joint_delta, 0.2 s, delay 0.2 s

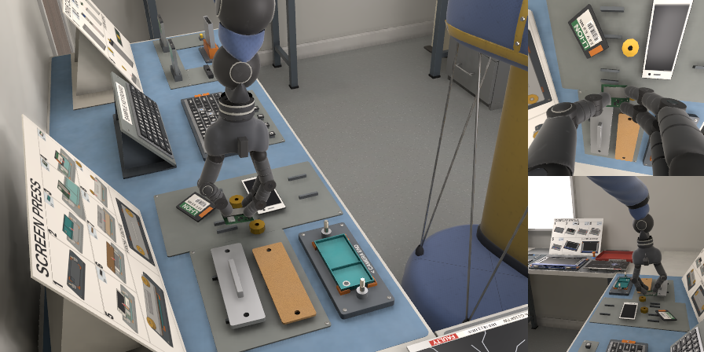R joints 103 12 -116 84 -63 8 -3, 873 43 66, 12 4 -99, -97 24 -11, 18, tips 0 -20 176, 15 23 178, -15 18 177. Torso joints 681. Camera 1212 802 703, -38 -73 -57, -86 50 -7

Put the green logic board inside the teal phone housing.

R497496521611568338600485t500503499i500496499m500500500 T499
